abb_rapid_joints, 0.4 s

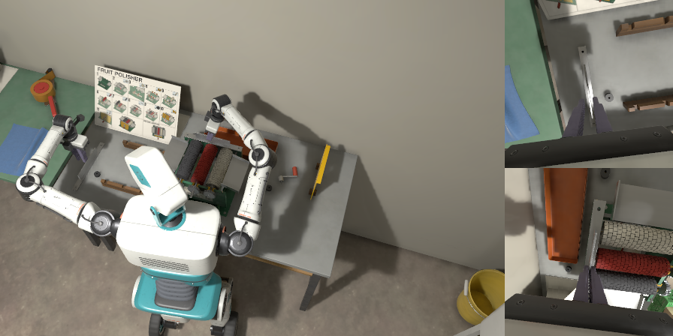R joints 113 10 -114 59 -51 75 140, 578 -18 177, 4 25 -97, -99 15 0, 3. L joints 118 77 -120 84 -84 88 -4, 431 536 90, 0 0 -100, -16 -99 0, 20. Torso joints 350. Base. Camera -559 -346 1832, 52 6 -85, 15 -99 2
T_ROB_R: MoveAbsJ [112.9,9.5,-113.8,58.6,-51.4,74.8,140.4], vmax, fine, tool0;
T_ROB_R: g_MoveTo 3.2;
T_ROB_L: MoveAbsJ [117.8,77.3,-119.6,83.6,-84.1,88.2,-4.5], vmax, fine, tool0;
T_ROB_L: g_MoveTo 19.8;
Set_torso [350.3];
Set_base [0.0,0.0,0.0];

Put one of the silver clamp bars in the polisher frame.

T_ROB_R: MoveAbsJ [112.1,9.8,-114.1,59.4,-51.9,73.6,140.5], vmax, fine, tool0;
T_ROB_R: g_MoveTo 0.0;
Set_base [-0.1,0.0,0.0];
